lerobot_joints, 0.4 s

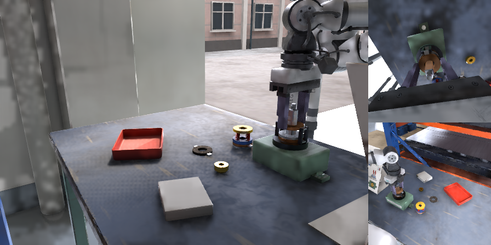R joints -68 105 80 122 72 90 51, 633 29 111, 0 0 -100, 96 -29 0, 53. Torso joints 564. Base. Camera 1257 249 311, -72 -63 -30, -65 76 -3
{"j1.pos": -67.9, "j2.pos": 105.0, "j3.pos": 80.2, "j4.pos": 122.3, "j5.pos": 72.0, "j6.pos": 90.1, "j7.pos": 51.4, "grip.pos": 48, "t1.pos": 563.6, "forward.pos": 0.0, "left.pos": 0.0, "turn_left.pos": 0.0}

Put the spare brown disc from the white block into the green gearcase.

{"j1.pos": -67.9, "j2.pos": 104.2, "j3.pos": 81.9, "j4.pos": 123.0, "j5.pos": 73.7, "j6.pos": 89.0, "j7.pos": 51.1, "grip.pos": 44, "t1.pos": 563.7, "forward.pos": 0.1, "left.pos": 0.0, "turn_left.pos": 0.0}
